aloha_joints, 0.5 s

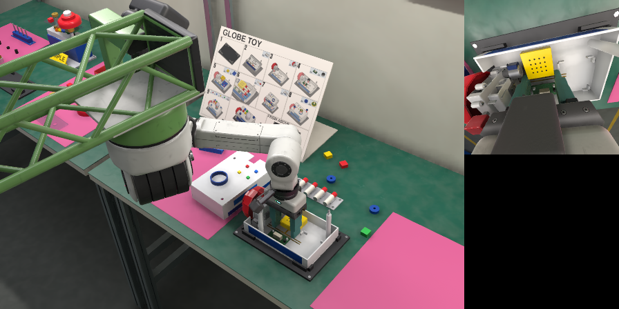R joints -71 65 106 118 -61 -88 -60, 655 29 30, 0 0 -100, 16 -99 0, 49. Torso joints 449. Base. Camera 25 -686 1068, 43 64 -64, 78 -62 -8
[-1.245, 1.141, 1.858, 2.059, -1.058, -1.535, -1.051, 0.53, 0.449, 0.000, 0.000, 0.000]

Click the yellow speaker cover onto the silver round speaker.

[-1.243, 1.151, 1.840, 2.074, -1.075, -1.551, -1.058, 0.68, 0.449, 0.000, 0.000, 0.000]
